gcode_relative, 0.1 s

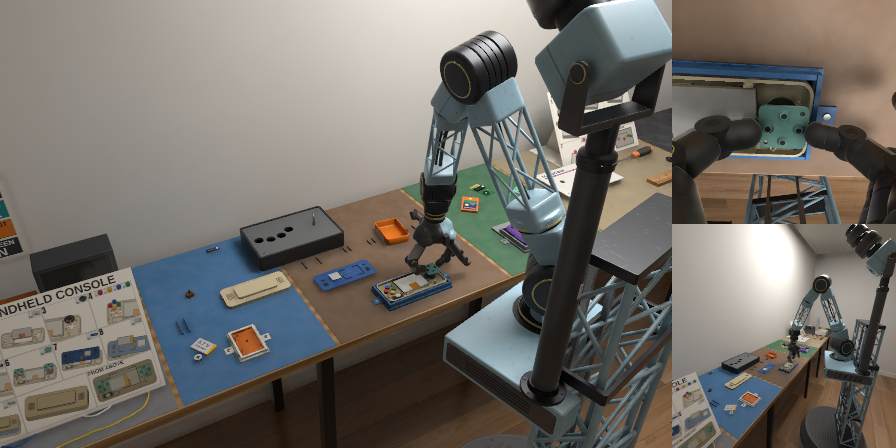R 465 -56 46, 1 -2 -100, -21 -98 2, 35, tips 0 -31 158, 30 100 173, 0 27 160, -30 108 171. Base. Camera -438 1036 1115, 65 -53 -55, -65 -76 -3

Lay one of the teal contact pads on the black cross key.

G91 G1 X0.7 Y0.8 Z-5.1 A0.6 B-0.2 C-0.1 S19.8
